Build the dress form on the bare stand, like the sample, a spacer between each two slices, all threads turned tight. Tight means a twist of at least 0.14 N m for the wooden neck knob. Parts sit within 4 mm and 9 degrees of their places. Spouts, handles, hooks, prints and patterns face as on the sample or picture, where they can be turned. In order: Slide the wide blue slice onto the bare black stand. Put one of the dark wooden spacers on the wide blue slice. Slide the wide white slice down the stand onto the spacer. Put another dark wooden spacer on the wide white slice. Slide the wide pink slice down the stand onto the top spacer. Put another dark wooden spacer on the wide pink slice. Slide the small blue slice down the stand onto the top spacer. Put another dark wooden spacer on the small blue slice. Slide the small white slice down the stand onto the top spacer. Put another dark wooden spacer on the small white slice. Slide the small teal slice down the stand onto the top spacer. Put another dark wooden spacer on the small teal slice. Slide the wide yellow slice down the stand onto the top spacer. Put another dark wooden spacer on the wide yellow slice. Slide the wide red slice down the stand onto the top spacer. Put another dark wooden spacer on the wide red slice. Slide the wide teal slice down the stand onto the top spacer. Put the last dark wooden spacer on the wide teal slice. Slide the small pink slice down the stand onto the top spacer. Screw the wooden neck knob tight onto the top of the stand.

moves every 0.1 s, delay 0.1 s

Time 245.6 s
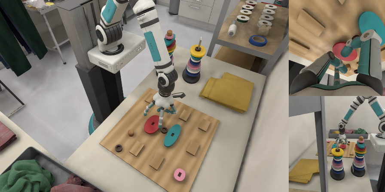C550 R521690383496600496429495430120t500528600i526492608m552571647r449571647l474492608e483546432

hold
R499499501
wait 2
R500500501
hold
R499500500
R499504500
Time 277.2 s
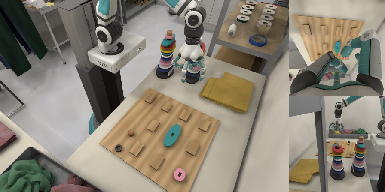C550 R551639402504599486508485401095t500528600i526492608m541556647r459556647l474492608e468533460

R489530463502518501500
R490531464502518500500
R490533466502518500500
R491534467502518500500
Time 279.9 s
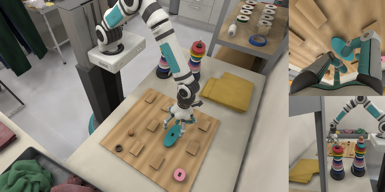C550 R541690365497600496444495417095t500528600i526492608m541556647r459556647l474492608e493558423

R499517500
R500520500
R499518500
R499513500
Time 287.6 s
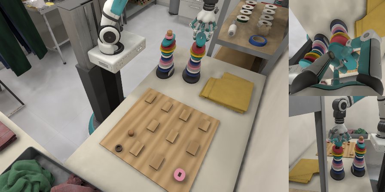C550 R585636487497600494477494403076t500528600i526492608m534544646r466542647l474492608e491541476

R499514500
R498511499
R498508499
hold
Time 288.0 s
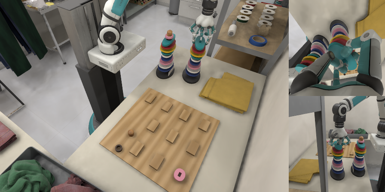C550 R585643487497600494477494403076t500528600i526492608m534544646r466542647l474492608e493542476

hold
hold
Rm510513499r490514499
Rm510514499
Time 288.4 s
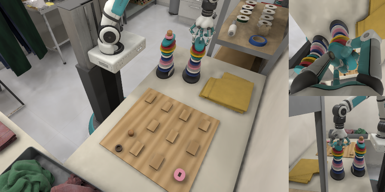C550 R585644487497600494477494403076t500528600i526492608m534544646r466542647l474492608e493542476

Rm510514499r490514499
Rm507510499r492512499
Rm501503500r498505500
Rm498500501r501501500
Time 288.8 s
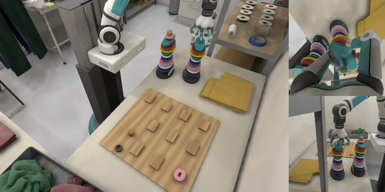C550 R585644487497600494477494403099t500528600i526492608m544558646r456557647l474492608e493542476

Rr503498500
hold
Rr502499500
hold
hold
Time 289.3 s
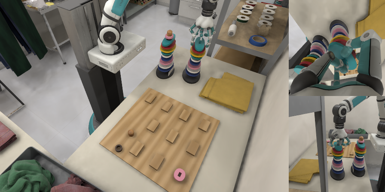C550 R585644487497600494477494403099t500528600i526492608m543558647r457558646l474492608e493542476

R499494501
R499488502
R496481501
R493476498
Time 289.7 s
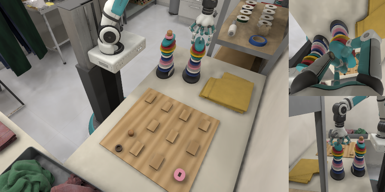C550 R585640487497600494477494403098t500528600i526492608m543558647r458558646l474492608e492542476

R485471489
R476469479
R469474470
R466483465
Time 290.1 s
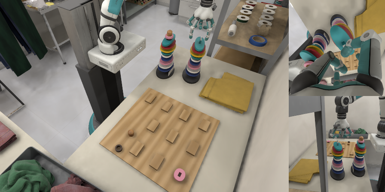C550 R577628481498600494477494403098t500528600i526492608m542558647r458558646l474492608e483538474

R465492463499499501500
R466497462
R466502461
R466506461
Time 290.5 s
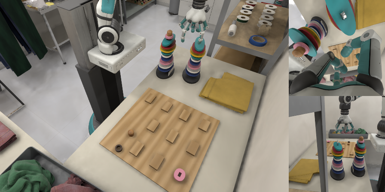C550 R562625464497600494478494403098t500528600i526492608m542558647r458558646l474492608e468533470

R466509461
R467511462499500500500
R467512462
R467513462
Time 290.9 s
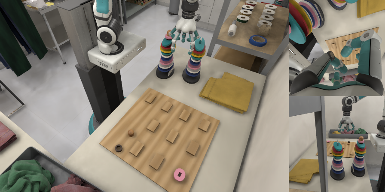C550 R548630447498600494478493403098t500528600i526492608m542558647r458558646l474492608e457531468

R468514462
R468514462
R468515462498500500500
R468515462
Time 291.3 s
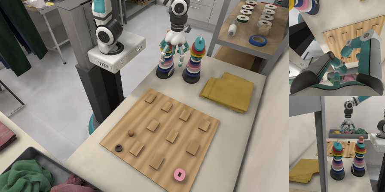C550 R534637431498600494478493403098t500528600i526492608m542558647r458558646l474492608e450531470

R469516462
R469516462
R469517462
R469517462
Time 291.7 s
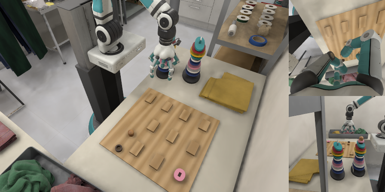C550 R520644414498600493478492403098t500528600i526492608m542558647r458558646l474492608e449531470

R469517462
R470517462
R470517461498500500500
R470517461
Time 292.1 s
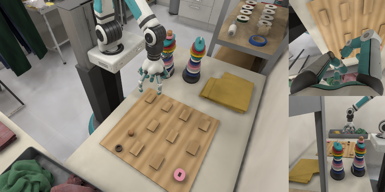C550 R506652397498600493478492403098t500528600i526492608m542558647r458558646l474492608e453531466

R469518462
R470518462
R471518462
R470519462
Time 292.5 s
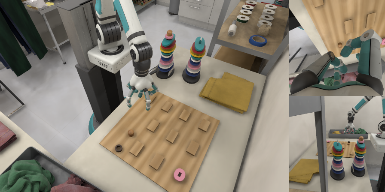C550 R493660381498600492478492403098t500528600i526492608m542558647r458558646l474492608e457532457

R470520462
R471521462498500501500
R472523463
R473525465
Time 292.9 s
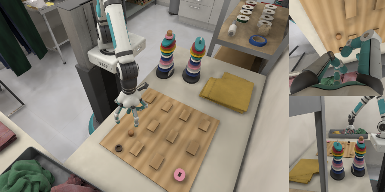C550 R480669364498600491478491403098t500528600i526492608m542558647r458558646l474492608e459536442

R475528467
R478531470
R483531477
R488528485499500500500
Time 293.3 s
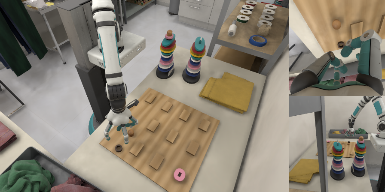C550 R469682350498600491478490403098t500528600i526492608m542558647r458558646l474492608e458543425

R494522493
R498514498
R500506500
R500501501
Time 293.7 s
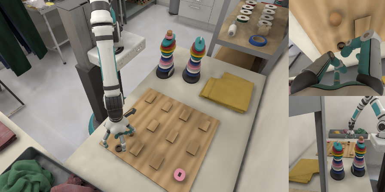C550 R466691347498599490478490403098t500528600i526492608m542558647r458558646l474492608e458549417

hold
hold
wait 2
R500499501
R501499502
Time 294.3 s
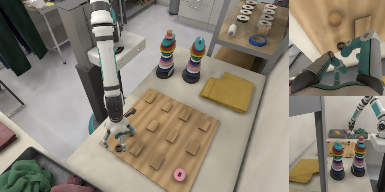C550 R467691347498599490478490403098t500528600i526492608m542558647r458558646l474492608e458549416

hold
hold
hold
Rm490486501r510486501
hold
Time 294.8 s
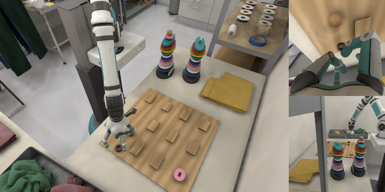C550 R467691348498599490478490403098t500528600i526492608m542558647r458558646l474492608e458549417

Rm490486500r510486500
Rm494492499r506492499
hold
hold
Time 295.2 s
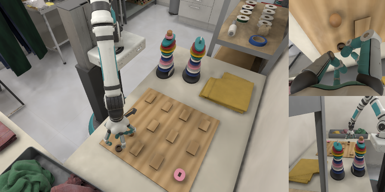C550 R467691347498599490478490403073t500528600i526492608m531543647r469542647l474492608e458549417

hold
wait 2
R500505501
R500511501
R500517501
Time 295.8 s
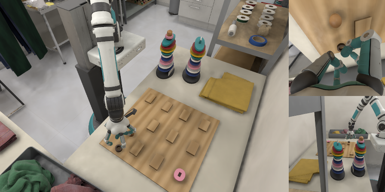C550 R467693348498599490478490403071t500528600i526492608m531542647r470541646l474492608e459550416

R499520501
R499518501
R500513501
R500509501
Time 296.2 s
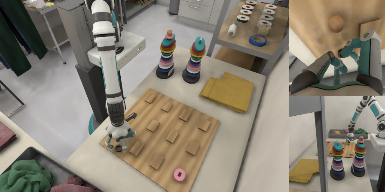C550 R467701347498599490478490403071t500528600i526492608m530542647r470541646l474492608e459554411

R500507501
hold
R499500500
hold
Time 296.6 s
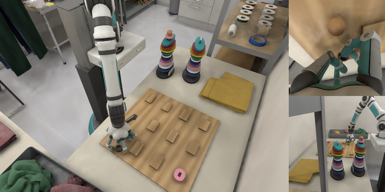C550 R467704348498599490478490403071t500528600i526492608m530542647r470541646l474492608e460556409

hold
R500499501m493491500r506492500
Rm494492501r506493501
Rm494492501r506493501
Rm494492501r506492501
